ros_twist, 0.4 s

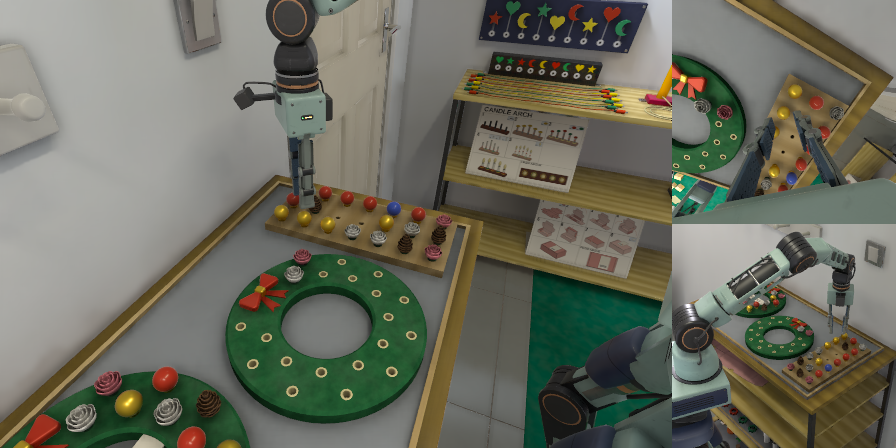R 613 174 101, 0 -1 -100, 87 -49 0, 35. Base. Camera 173 592 471, 53 -61 -59, -75 -66 1

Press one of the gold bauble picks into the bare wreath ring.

twist: {linear: {x: -0.003, y: 0.001, z: -0.050}, angular: {x: 0.00, y: 0.00, z: 0.00}}
gripper: {position: 0.035}
cmd_vel: {linear: {x: 0.000, y: 0.000}, angular: {z: 0.000}}
